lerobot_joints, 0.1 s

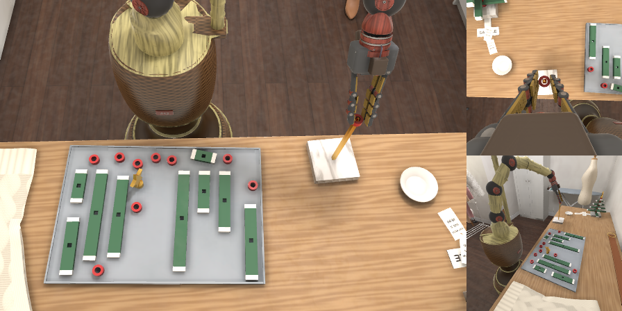R joints -59 10 22 78 -26 57 67, 465 524 265, 44 3 -90, 7 -100 0, 26. Torso joints 147. Base. Camera 954 174 1080, -43 5 -90, 3 100 4
{"j1.pos": -58.8, "j2.pos": 10.0, "j3.pos": 21.8, "j4.pos": 77.9, "j5.pos": -25.7, "j6.pos": 56.6, "j7.pos": 66.6, "grip.pos": 20, "t1.pos": 147.2, "forward.pos": 0.0, "left.pos": 0.0, "turn_left.pos": 0.0}

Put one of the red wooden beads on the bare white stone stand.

{"j1.pos": -58.9, "j2.pos": 10.3, "j3.pos": 23.0, "j4.pos": 78.7, "j5.pos": -26.4, "j6.pos": 54.6, "j7.pos": 67.8, "grip.pos": 0, "t1.pos": 147.2, "forward.pos": 0.1, "left.pos": -0.1, "turn_left.pos": 0.0}
